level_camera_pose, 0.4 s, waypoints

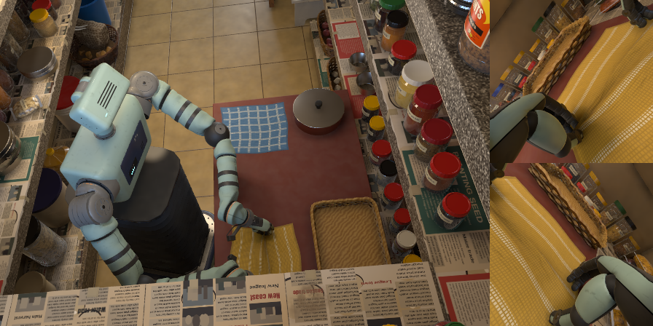R -88 1457 389, 0 100 -7, 100 0 1, 44, tips 12 10 105, 18 69 105, 3 63 105. L -88 1459 592, 2 100 6, -100 1 7, 0, tips 14 -34 101, 17 -47 103, 3 -46 103. Base. Camera 2270, -9 85 52, 99 11 0
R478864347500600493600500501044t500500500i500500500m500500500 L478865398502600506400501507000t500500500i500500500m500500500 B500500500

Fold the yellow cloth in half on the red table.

R478865347501600494600499500000t502528493i500478496m500487498 L478866398501600508400501507000t501489496i500512496m501505499
